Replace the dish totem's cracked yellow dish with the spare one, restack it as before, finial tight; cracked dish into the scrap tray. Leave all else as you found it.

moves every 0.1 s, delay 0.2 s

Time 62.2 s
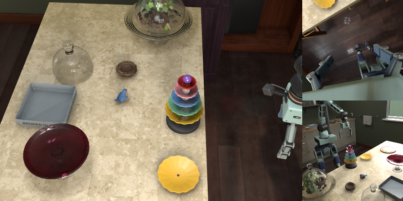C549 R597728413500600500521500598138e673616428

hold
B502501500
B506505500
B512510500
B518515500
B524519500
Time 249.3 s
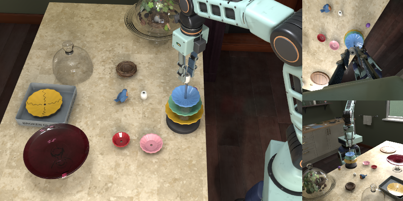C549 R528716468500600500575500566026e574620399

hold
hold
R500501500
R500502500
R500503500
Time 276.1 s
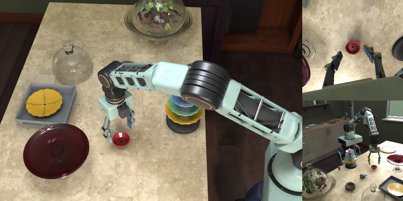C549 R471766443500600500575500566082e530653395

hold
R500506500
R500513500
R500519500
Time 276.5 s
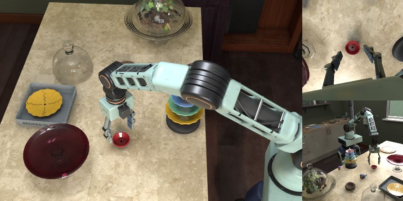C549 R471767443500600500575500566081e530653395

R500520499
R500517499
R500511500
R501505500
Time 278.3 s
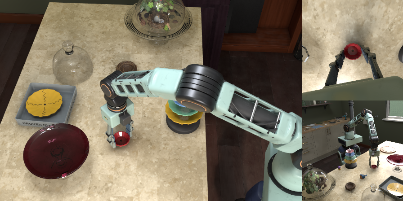C549 R472771443500600500575500566061e529655396

R512457504
R518455509
R526457512
R531462514
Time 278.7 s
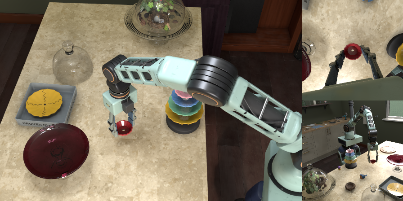C549 R476754445499600500575500566061e536645395

R536467516
R539470517
R539472517
R540472518
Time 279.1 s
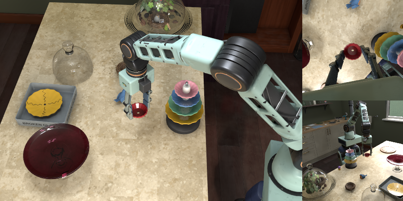C549 R492739452499600500575501566061e549633396

R540472518e526483501
R540472518
R539473517
R537474517
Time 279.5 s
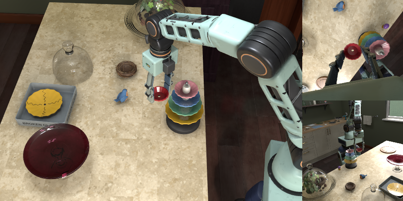C549 R509727460499600500575500566061e562625397

R533477515
R527482512
R521492509
R515502507
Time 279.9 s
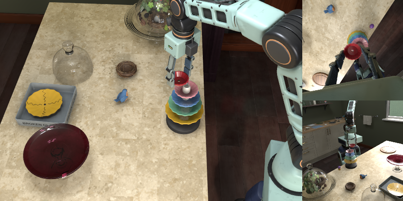C549 R525716467500600500575500566061e573620398

R508509504
R503510502
R501507500
R500502500
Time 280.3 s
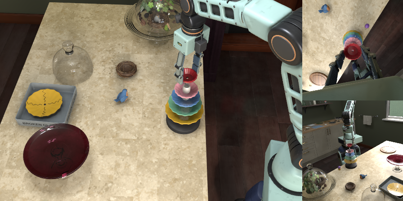C549 R528719469500600500575500566061e573620399

hold
hold
hold
R500502500
R500503500
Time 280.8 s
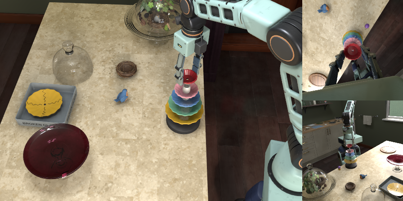C549 R528720469500600500575500566061e573620399

R500505500
R500505500
R500505500
R500505500
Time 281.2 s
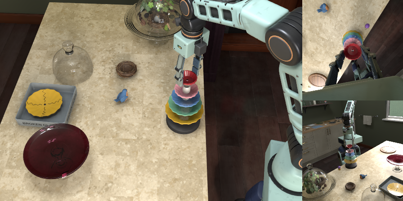C549 R528722469500600500575500566061e572620400

R500505500
R500505500
R500505500
R500506500
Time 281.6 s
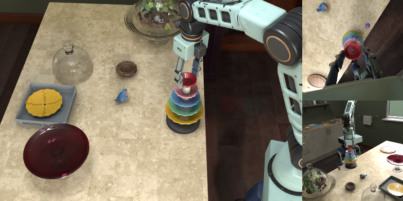C549 R528724469500600500575500566061e571621400

R500506500
R500505500
hold
R500501500
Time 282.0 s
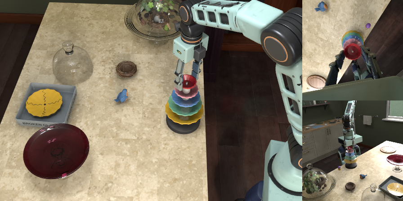C549 R528726469500600500575500566061e570621400

hold
hold
R500500500500500500516
hold
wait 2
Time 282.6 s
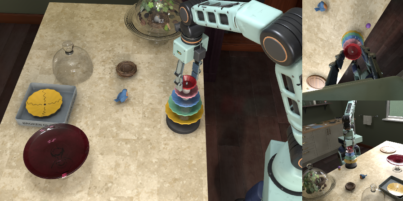C549 R528727469500600500575500566073e570621400

R500495500
R500486500
R501480504
R504478510
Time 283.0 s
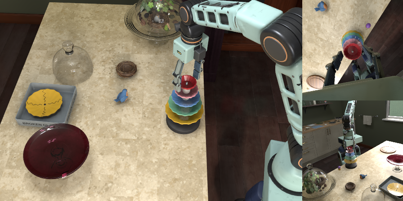C549 R528725469500600500575500566077e572621400

R508482521500500500471
R512491533
R514502541
R516511545e476516526
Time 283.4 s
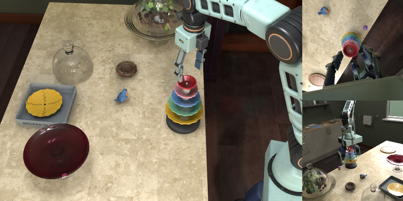C549 R531716475500600500575500566075e571622403

R516520543
R513530537
R510539528
R507546518
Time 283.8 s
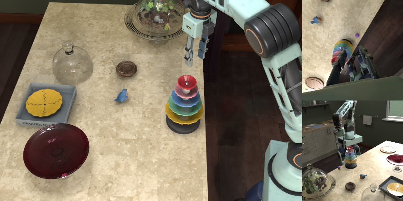C549 R538725496500600499575500566048e561629416

R504549510
R501551503
R500549500
R500543499e486516510
